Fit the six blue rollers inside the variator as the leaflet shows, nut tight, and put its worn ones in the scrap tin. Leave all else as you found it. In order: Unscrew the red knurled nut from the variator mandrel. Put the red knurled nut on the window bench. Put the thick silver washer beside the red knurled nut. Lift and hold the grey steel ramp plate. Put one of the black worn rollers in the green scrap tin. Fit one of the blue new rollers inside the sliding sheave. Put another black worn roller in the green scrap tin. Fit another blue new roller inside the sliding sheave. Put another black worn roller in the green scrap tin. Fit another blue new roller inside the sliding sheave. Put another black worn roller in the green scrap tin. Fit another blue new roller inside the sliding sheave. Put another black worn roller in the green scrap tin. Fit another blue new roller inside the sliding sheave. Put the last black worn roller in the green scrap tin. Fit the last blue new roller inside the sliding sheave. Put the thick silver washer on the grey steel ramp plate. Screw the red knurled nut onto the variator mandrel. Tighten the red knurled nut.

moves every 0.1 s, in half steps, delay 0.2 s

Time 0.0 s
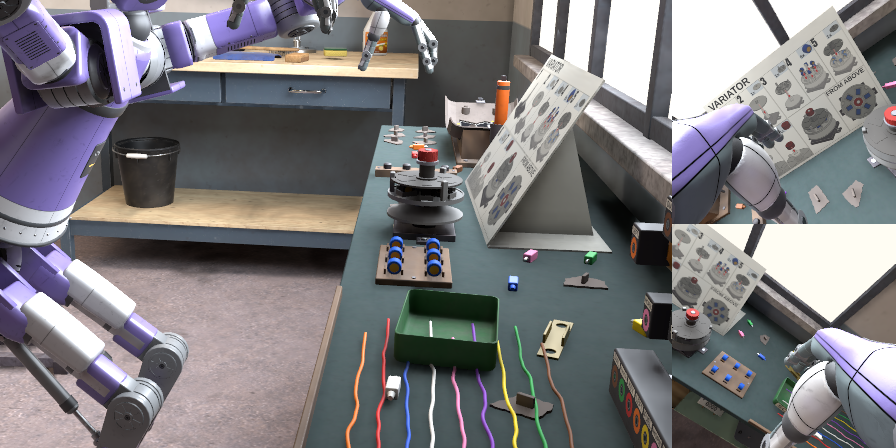C517 R483514519500600500600500492096t515488623i521606624m504606625r487607622e395502507 L529537623500600500400500508096t515512623i521394624m504394625r487393622e481517692

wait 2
Li501500500r500511501
Li502500500m501500500r500542494
Li502500500m502500500r502563467
Lr503550448
Lr502522457
Lr501502478
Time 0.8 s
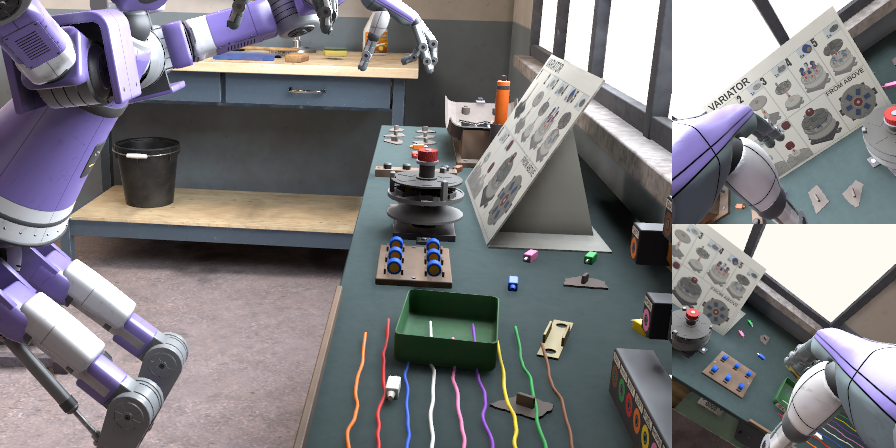C517 R483514519500600500600500492096t515488623i521606624m504606625r487607622e395502507 L529537623500600500400500508096t515512623i523394624m505394625r488451602e481517692

Lr500500492
Lr500500496
Rm500498500
Ri498500500m500481499r500489501
Ri496500500m500456485r500458494
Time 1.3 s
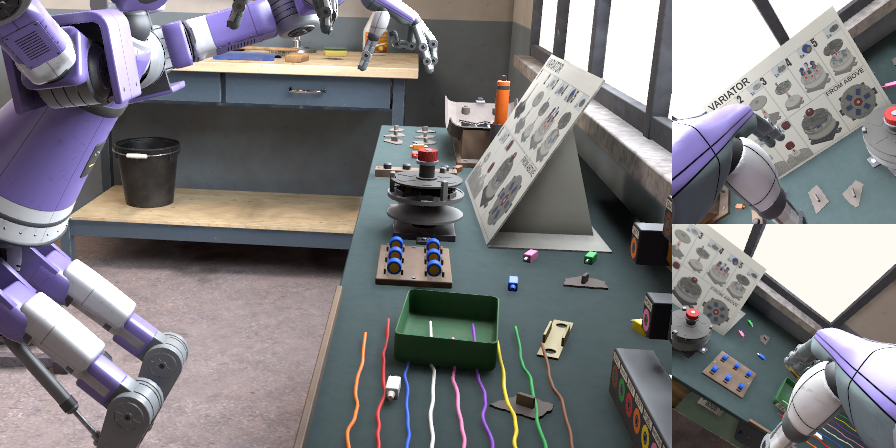C517 R483514519500600500600500492096t515488623i521606624m504606625r487607622e395502507 L529537623500600500400500508096t515512623i523394624m506394625r490460567e481517692

Ri495500500m502445462r502437467
Rm502460457r503450448
Ri498500500m502483470r502479458
Rr501497480
Rm500499494r500499493
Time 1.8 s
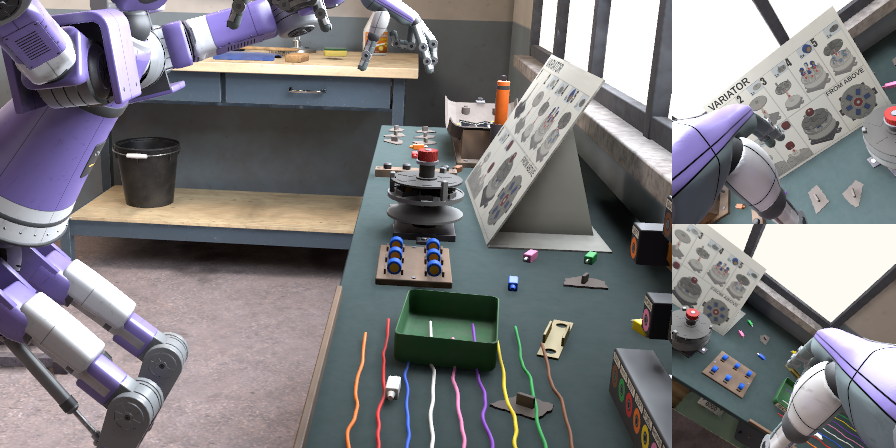C517 R483514519500600500600500492072t515488623i516604624m506545585r490540580e395502507 L529537623500600500400500508096t515512623i523394624m506394625r490460566e481517692

Rm500500495r500500495
hold
R498502496
R494506494502500499500
R490512490502502499500e488512495
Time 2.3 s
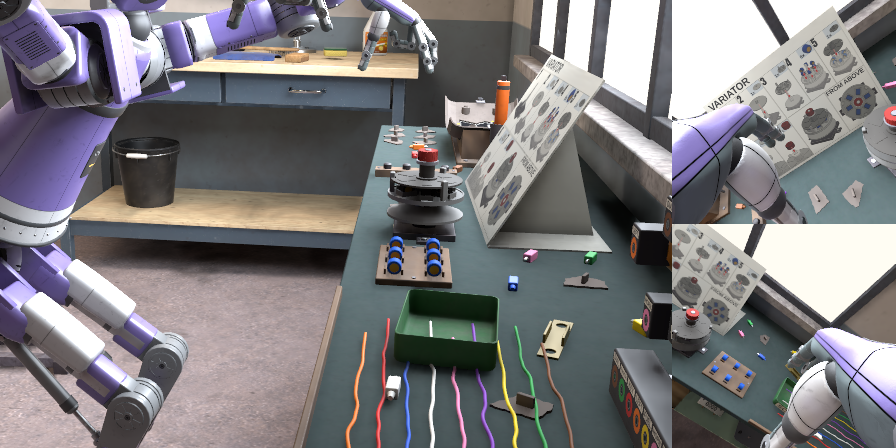C517 R483514519500600500600500492072t515488623i515606624m506543574r490540567e395502507 L529537623500600500400500508096t515512623i523394624m506394625r490460566e481517692

R487516484504502500500e485514494
R486520483506502499500e482520492
R483526482506502499500e481526490
R482532485506500499500e480534488
R484536488509498500500e483540486
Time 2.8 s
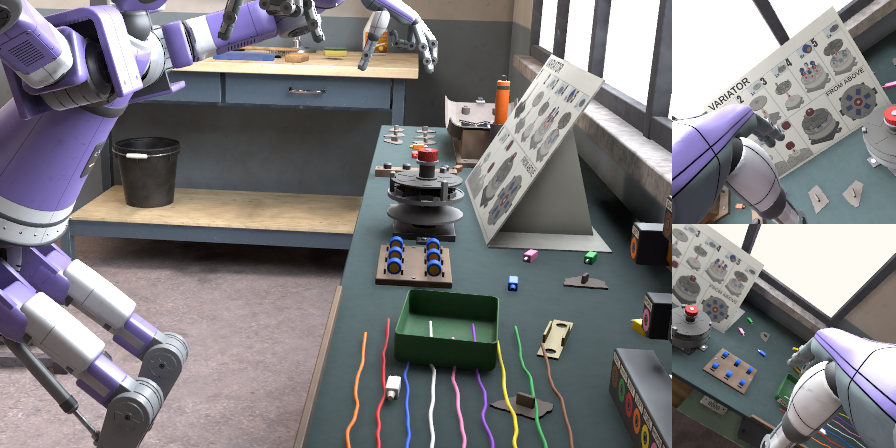C517 R480518516501600504600499490072t515488623i515606624m506543574r490540566e392506505 L529537623500600500400500508096t515512623i523394624m506394625r490460566e480517692

R488542495509496500500e488544486
R494546501509494500500e491546487
R498548508511490499500e497552486
R502546520511488499500e502548487
R507548530508484498500e511552487
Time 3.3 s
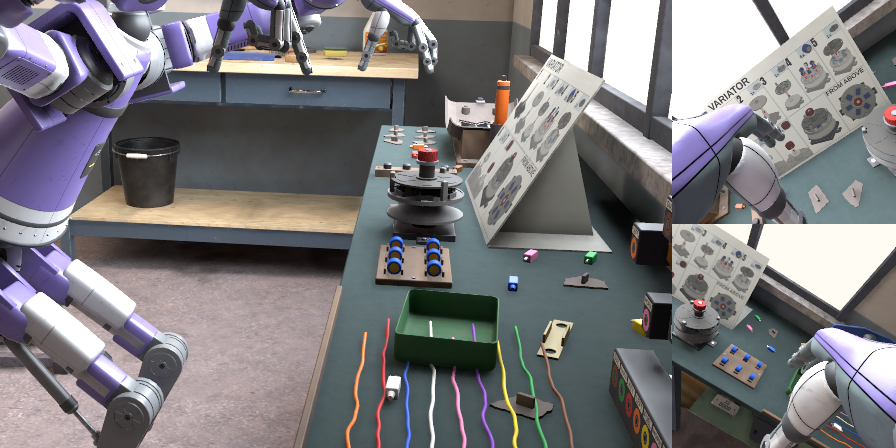C517 R477528514502599511600499493072t515488623i515606624m506543574r490540566e388517502 L529537623500600500400500508096t515512623i523394624m506394625r490460566e481518692

R513544541508482498500e521550489
R516540550506478499500e531544490
R519536560504476498500e534538491
R520530566501474497500e539530492
R520524571499472498500
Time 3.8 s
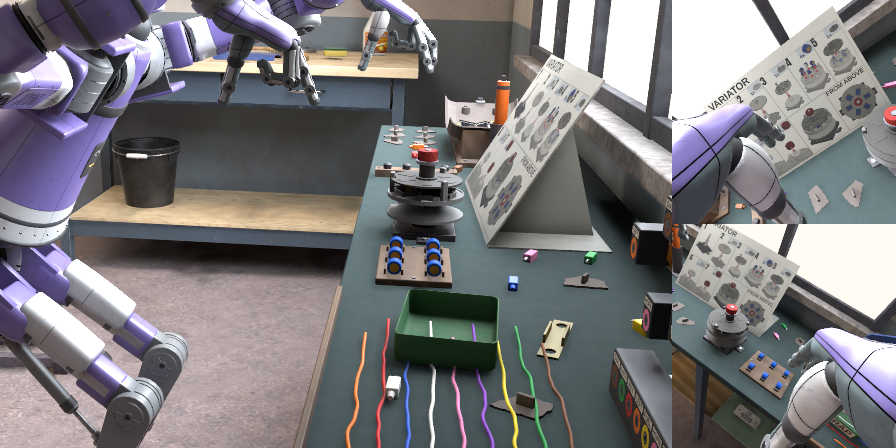C517 R480540525501598519599497510072t515488623i515606624m506543574r490540566e392530499 L529537623500600500400500508096t515512623i523394624m506394625r490460566e481518692

R518520575496472497500e547520499
R514514572494474497500
R510510569494474497500
R509508566492474498500
R506506561490476499500
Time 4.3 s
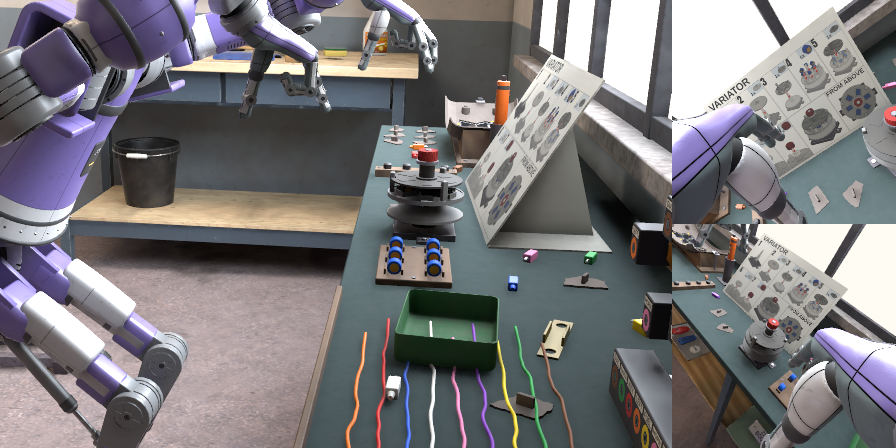C517 R484545543499599515594496533072t515488623i515606624m506543574r490540566e404536498 L529537623500600500400500508096t515512623i523394624m506394625r490460566e480517692

R502504554489480497500e537488505
R498504547489482497500
R498502538489484497500
R499504532490486499500
R499502523493490499500
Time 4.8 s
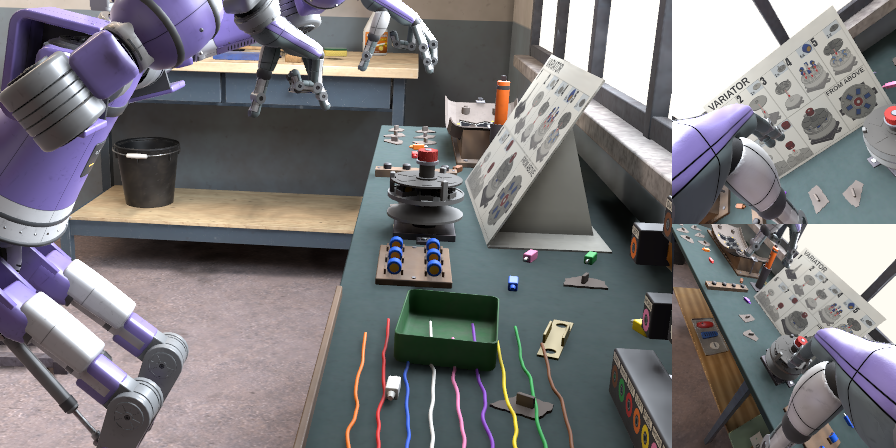C517 R485546557499600506586498551072t515488623i515606624m506543574r490540566e416538500 L529537623500600500400500508096t515512623i523394624m506394625r490460566e481517692

R497502515495494498500
R496500509497496499500e488468495
Re469444494
R500498500500500500500e465446494 Le499500498
hold
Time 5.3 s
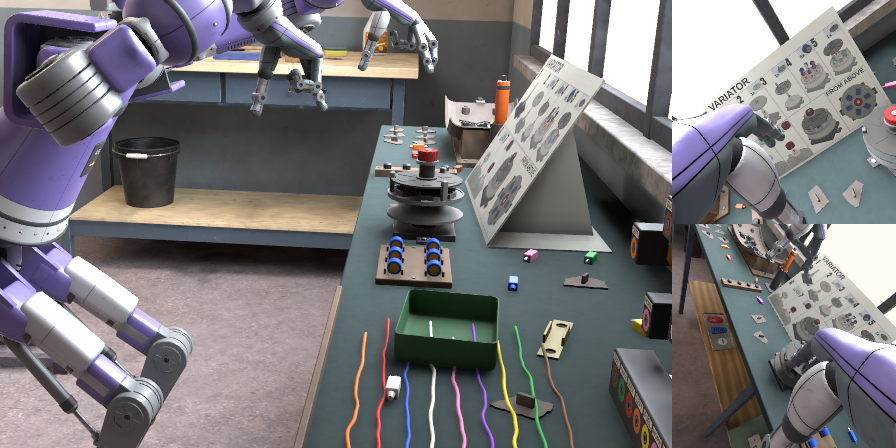C517 R484547561500600500582500557072t515488623i515606624m506543574r490540566e421537501 L529537623500600500400500508096t515512623i523394624m506394625r490460566e480517692

hold
hold
B502498500
B506493500
B511487500
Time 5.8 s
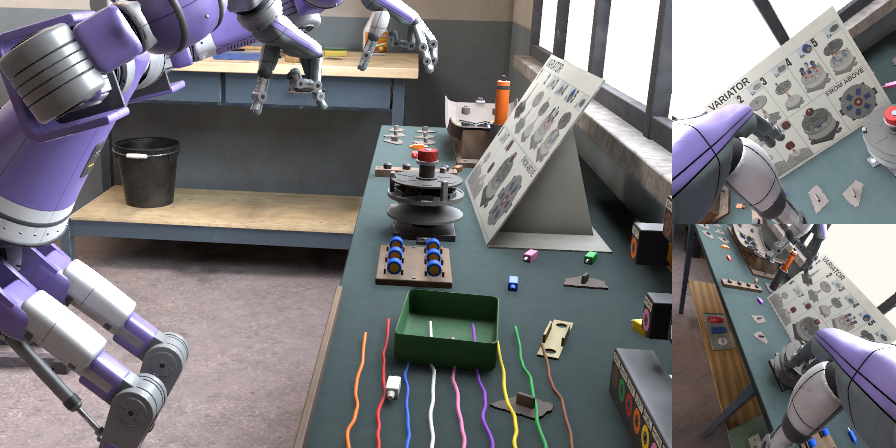C517 R484547561500600500582500557072t515488623i515606624m506543574r490540566e416530500 L529537623500600500400500508096t515512623i523394624m506394625r490460566e480517692

B516480500
B520475500
B524470500
B527467500
B530464500
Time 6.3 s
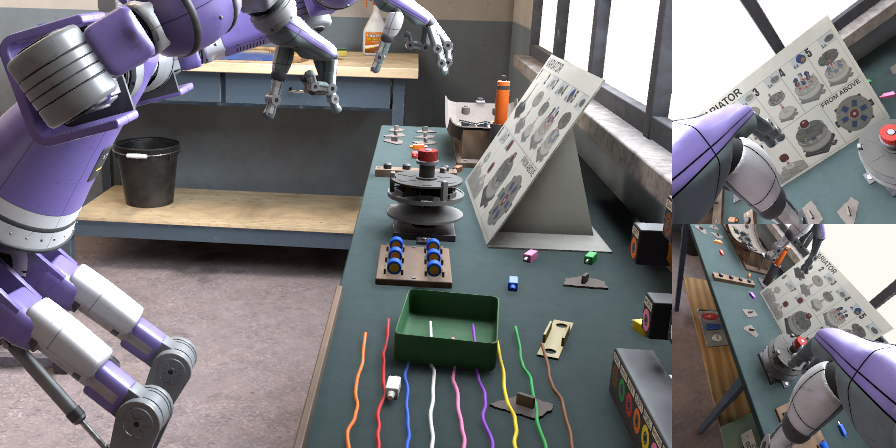C517 R491547552500600500582500557072t515488623i515606624m506543574r490540566e422530492 L535537614500600500400500508096t515512623i523394624m506394625r490460566e486517684

B530464500
B531464500
B530465500
B527467500
B524470500
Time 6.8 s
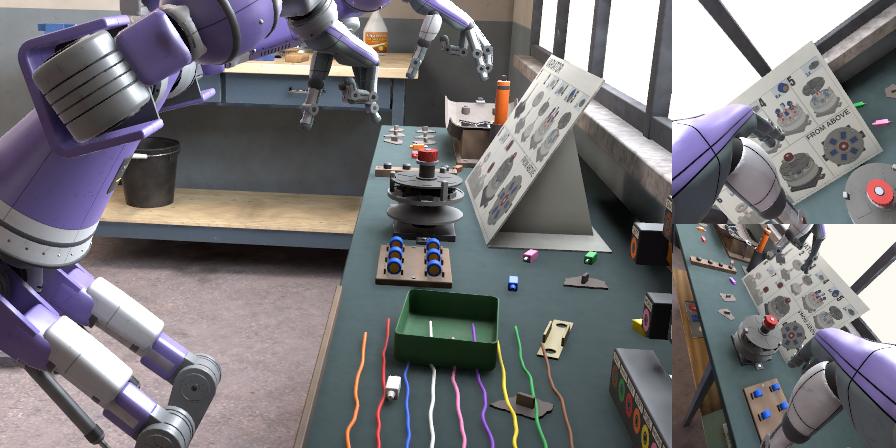C517 R505547532500600500582500557072t515488623i515606624m506543574r490540566e435530473 L549537594500600500400500508096t515512623i523394624m506394625r490460566e500517664

B521475499
B517480499
B512485500
B506492501
hold
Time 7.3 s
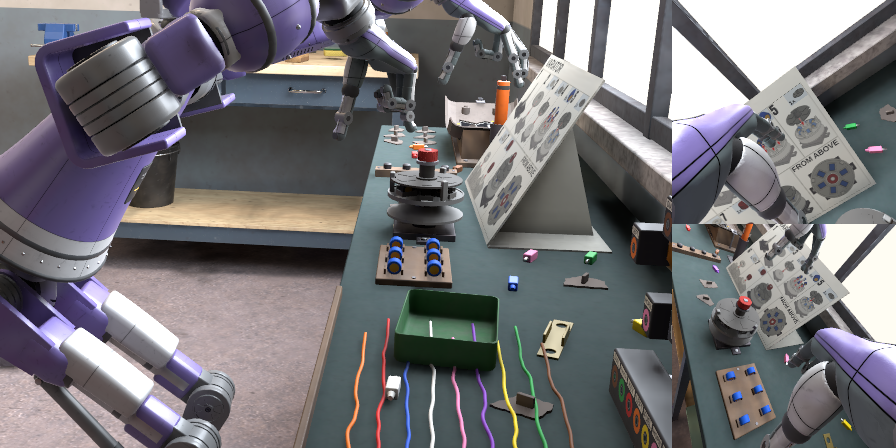C517 R515547517500600500582500557072t515488623i515606624m506543574r490540566e446530457 L560537579500600500400500509096t515512623i523394624m506394625r490460566e511517648

hold
hold
hold
hold
Rt500505501i500496501 L487510500500524500500t500495501i501508501m500505500
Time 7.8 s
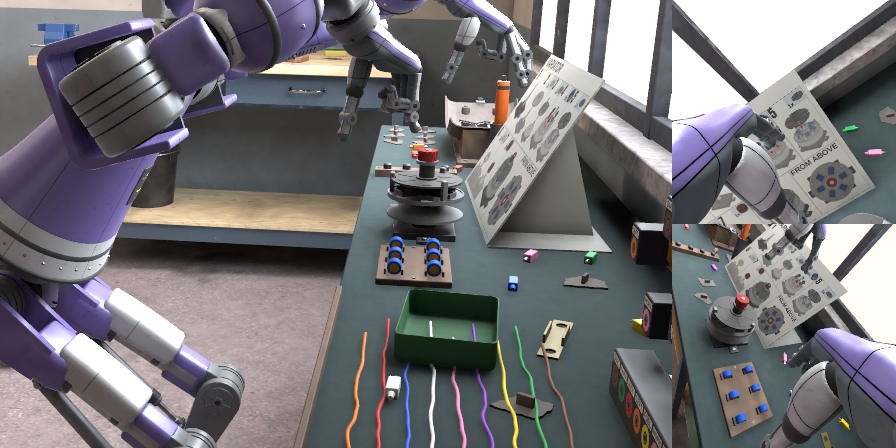C517 R516547516500600500582500557072t515488623i515606624m506543574r490540566e448530455 L560537578500600500400500508096t515512623i523394624m506394625r490460566e512517646

Rt500510502i500490502 L472520499500550500500t500490501i501514501m500511500
Rt500512501i500489501 L463528499500568500500t500489501i500514500m500512500
Rt500513500i500487500 L460532497500578500500t500487500i500511500m500512500
Rt500510500i500489500 L458534498500580500500t500488500i500512500m500512500
Rt500511500i500488500 L458532498498580501500t500488500i500513500m500512500e491540537
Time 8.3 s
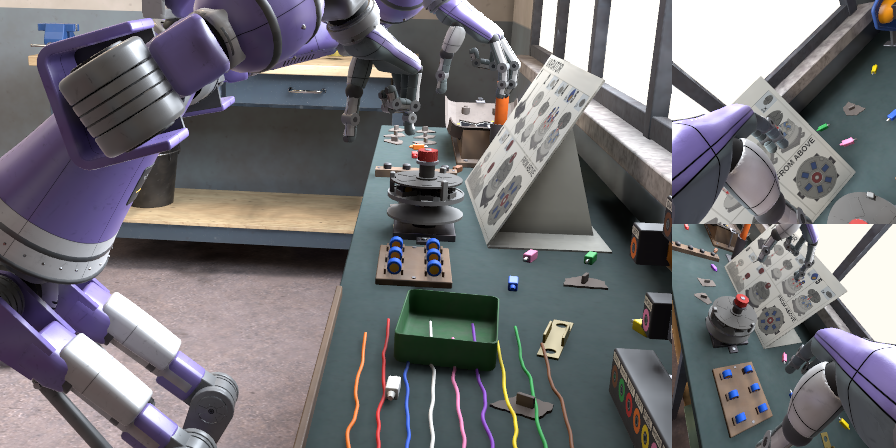C517 R516547516500600500582500557055t515499625i515594626m506543574r490540566e448530455 L554542578500600500410500544079t515501624i524410625m506405625r490460566e511522653

Rt500512500i500488500 L459532500499580503500t500487500i500510500m500512500
Rt500511500i500488500 L462532498499580503500m500505500
Rt500510500i500488500 L469530497500580500500t500497500m500505500
Rt500509500i500488500 L471532497500576500500t500498500m500504500
Rt500509500i500495500 L475540500500548500500t500494499i500505499m500505499r500500499
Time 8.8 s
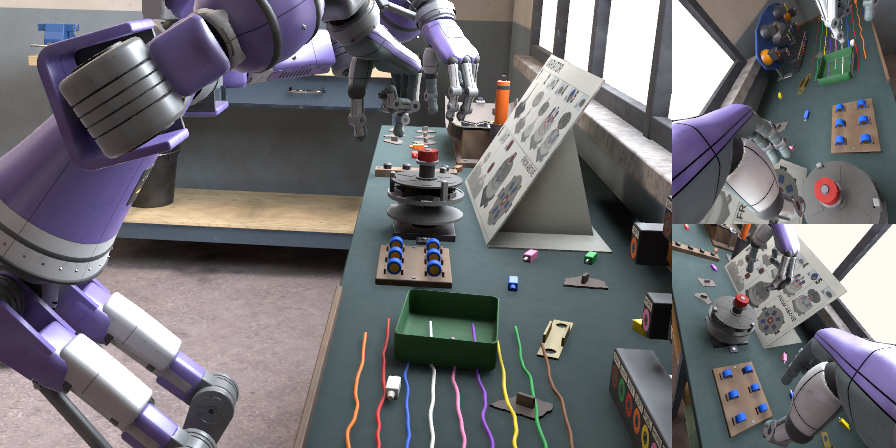C517 R516547516500600500582500557028t515517625i516575626m506543574r490540566e448530455 L544550577500600500462500592046t515483624i524424625m506421625r490460566e510533661

Ri500497500 L478552498500520500500t500499500i500501500m500501500r500499500
Rt501511497i501487496m500500499r500500499 L487554500t499500500i500499500
Rt500502500i500497500m500501500 L496548500t500502500e492522514
Rt500506499i500495499m500501500 L500538500e494512510
Rt501518495i502486495m500500498r500501498 L500524500r500501500
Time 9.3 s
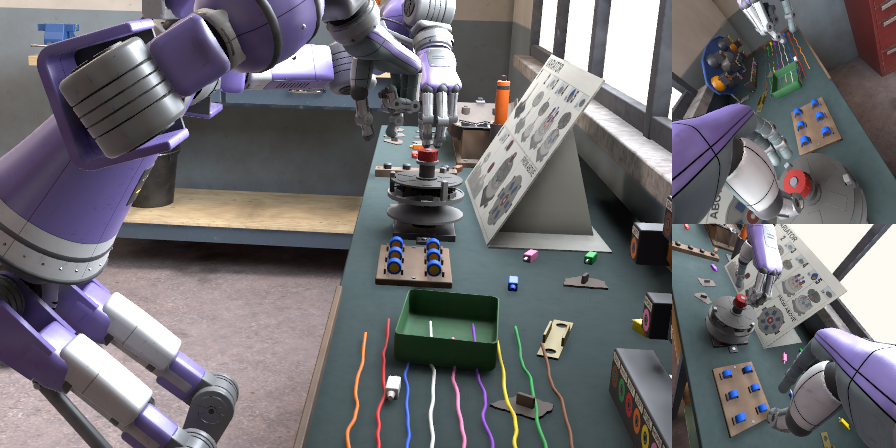C517 R516547516500600500582500557010t516528624i516564625m506543574r490540566e448530455 L539560577501600500490500599041t515481624i524426625m506425625r490459566e509543661

Rt500501500i500499500m500499500r500500501 L500514500
Rt499494501i499508502r500500501
Rm500500502
hold
Rt500498501 Lt500498500i500502500m500503500
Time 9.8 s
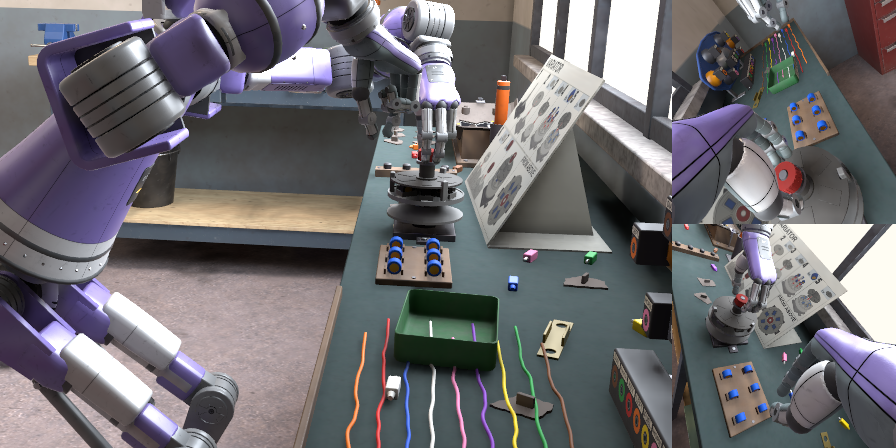C517 R516547516500600500582500557004t515532623i516561625m506543574r490540566e448530455 L539566577500600500489500599042t515482624i524425625m506424625r490460566e509545663

Lt500496500i500505500m500505500
hold
Lt500496500i500504500m500505500
Lt500497500i500504500m500505500
Lt500497500i500504500m500505500
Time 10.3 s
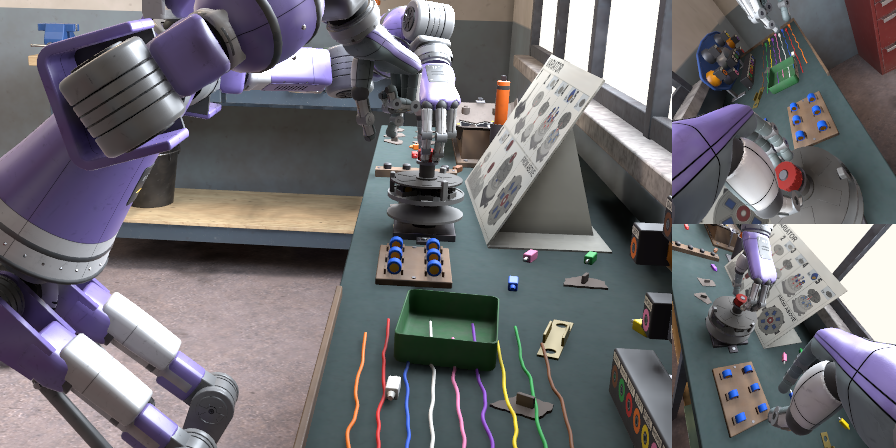C517 R516547516500600500582500557010t515529625i516564625m506544575r490540566e448530455 L539566577500600500489500599035t515479624i524429625m506429625r490460566e509545663

Lt500497500i500504500m501505500
Lt500497500i500504500m501505500
Lt500496500i500504500m500500499
Lt500501500i500505500m500499499
Lt499500500i500501500m500502499
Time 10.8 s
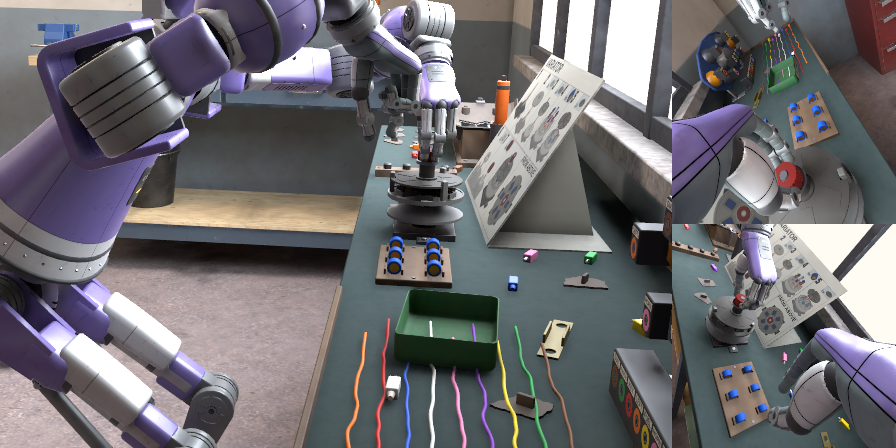C517 R516547516500600500582500557010t515529625i516564625m506544575r490540566e448530455 L539566577500600500489500599025t515475624i524435625m507435626r490460566e509545663

Lt500488497i499505498m500508498r500500499
Lt502478494i498510496m499512496r500500497
Lt502477493i498510496m499512495
Li498510497m499512495r500500497
Lt502477493m499513495r500500497
Li498511497
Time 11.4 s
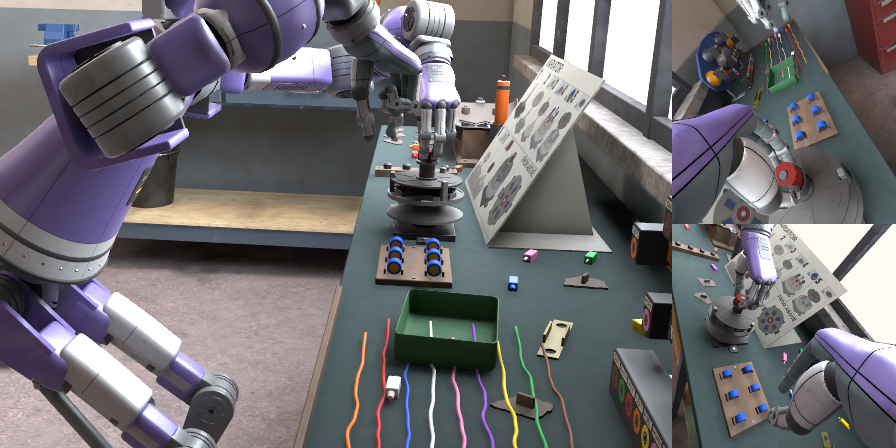C517 R516547516500600500582500557010t515529625i516564625m506544575r490540566e448530455 L539566577500600500489500599021t515473624i524438625m506436625r490460563e509545663

Lt502475491i498512496m500514494r500500497
L501500502500498500500t503472489i498513495m500516493r500499497
L503500501500484500500t503470489i498514495m500517493
L502500499500470500500r500499498
L502500499500460500500r500499498
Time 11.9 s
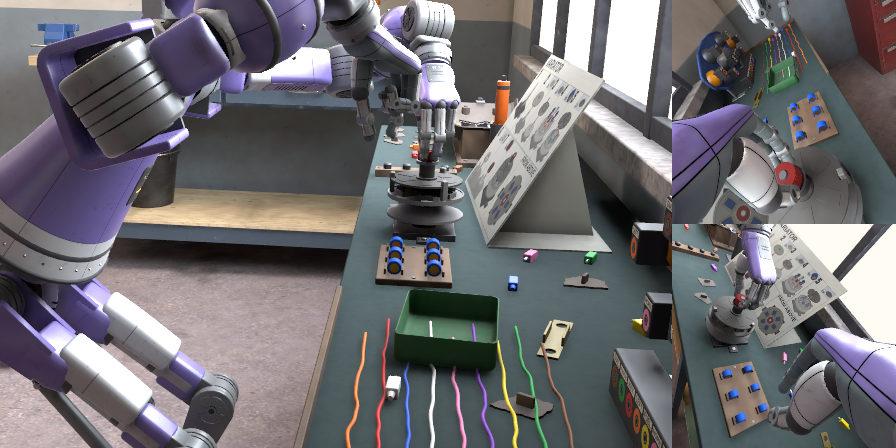C517 R516547516500600500582500557010t515529625i516564625m506544575r490540566e448530455 L539566577500600500488500599021t515472624i523438625m506436625r490459559e508545663

L503500501500458500500t505470488
L503500501500458500500
L505500502500458500500t509470488m498519491r500499499
L505500502500458500500
L506500503500460500500t514469488i498510496r500499499
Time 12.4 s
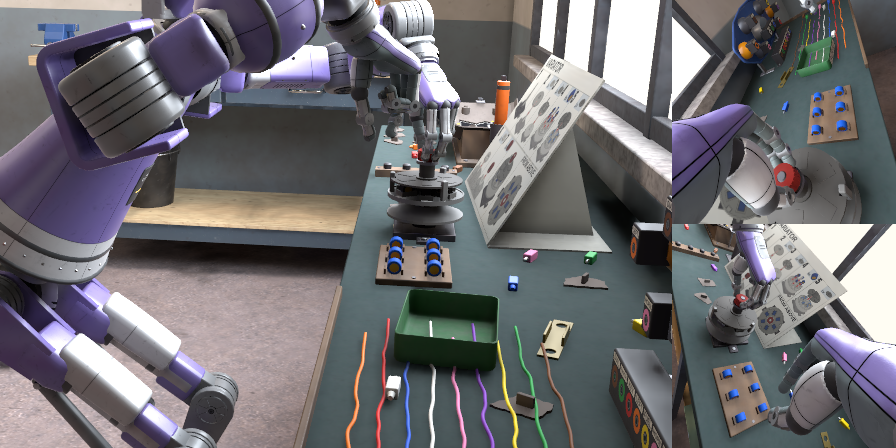C517 R516547516500600500582500557010t515529625i516564625m506544575r490540566e448530455 L538566576500600500456500590020t508472623i524440625m508434626r490458557e507543665

L506500503500468500500
L506500503502478499500
L504500503502482499500t514469488
L503500501500484500500
L500500500500486500500t506470488i497514495
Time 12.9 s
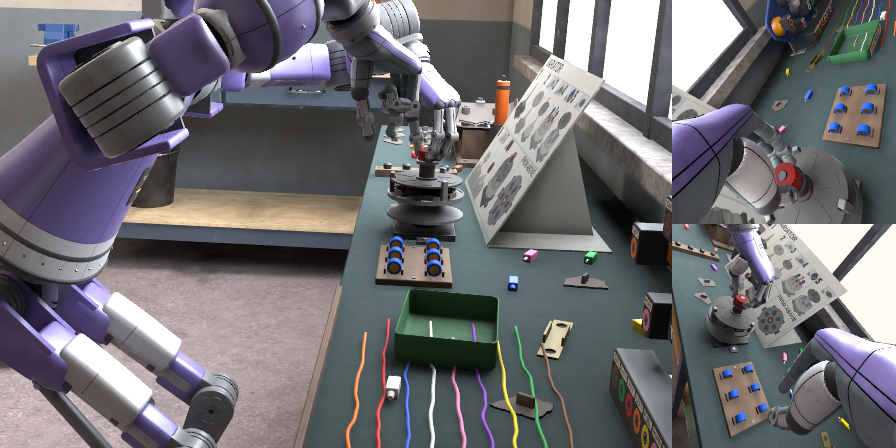C517 R516547516500600500582500557010t515529625i516564625m506544575r490540566e448530455 L539566576500600500436500576020t512472624i524439625m508435625r490457555e507542665

L497500499500484500500e501486497
L497500499500476500500t501470488m498516492
L499500498500470500500
L499500498500476500500
hold
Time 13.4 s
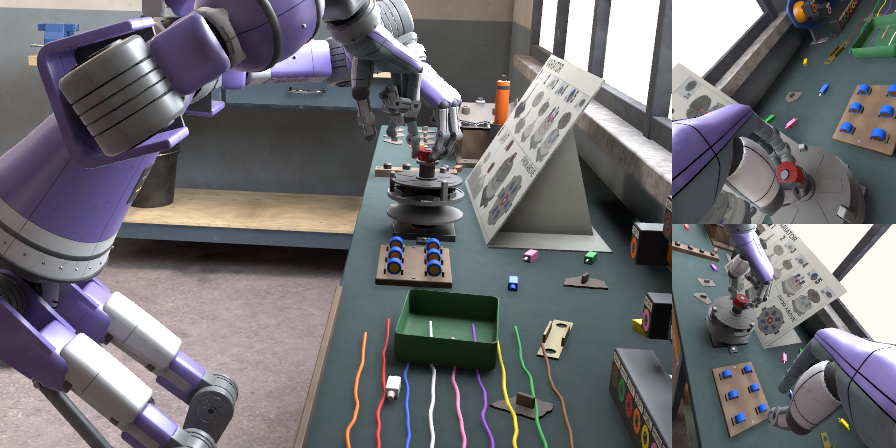C517 R516547516500600500582500557010t515529625i516564625m506544575r490540566e448529455 L539566577500600500422500563020t519472624i524438625m507437625r490457555e508540664

hold
Lt500470488m499516493
L499500503t500477492i498511496m499512495
L496500518t500492498i499504499m500504498
L495500537t500501500i500499500m500500499
L492500548t500502500m500500499
